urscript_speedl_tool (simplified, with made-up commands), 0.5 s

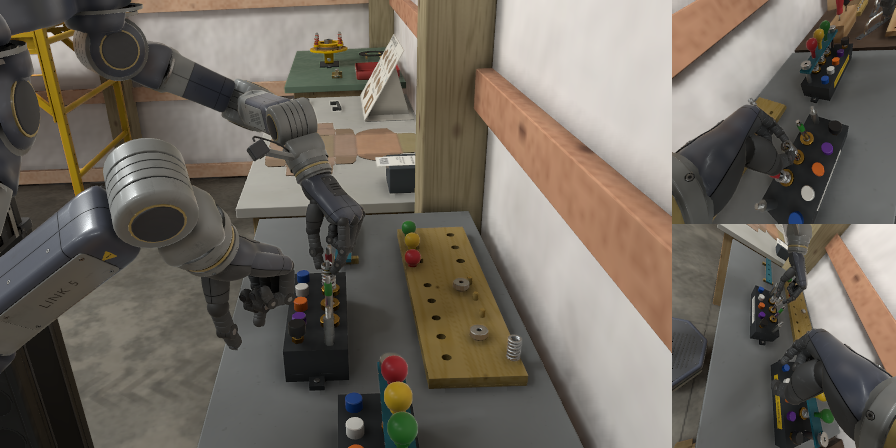R -115 385 555, 0 100 0, 48 0 88, 17, tips 15 24 124, 15 69 125, 7 43 74, -10 40 66, -21 39 59. L -33 461 826, -15 97 -20, -79 1 62, 6, tips 16 -33 124, 16 -63 125, 7 -45 63, -10 -43 56, -22 -42 51. Base. Camera 598, -2 43 90, 100 4 0

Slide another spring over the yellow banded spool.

right: speedl(in_tool([0.000, 0.000, 0.000, 0.00, 0.00, 0.00]), a=5)
right: rq_move(210)
right: set_thumb([0.000, 0.000, 0.000])
right: set_index([0.000, 0.000, 0.000])
right: set_middle([0.000, 0.000, 0.000])
right: set_ring([0.000, 0.000, 0.000])
right: set_little([0.000, 0.000, 0.000])
left: speedl(in_tool([-0.015, -0.001, 0.060, 0.00, 0.00, 0.00]), a=5)
left: rq_move(255)
left: set_thumb([0.000, 0.000, 0.000])
left: set_index([0.000, 0.000, 0.000])
left: set_middle([0.000, 0.000, 0.000])
left: set_ring([0.000, 0.000, 0.000])
left: set_little([0.000, 0.000, 0.000])
set_base([0.000, 0.000, 0.000])
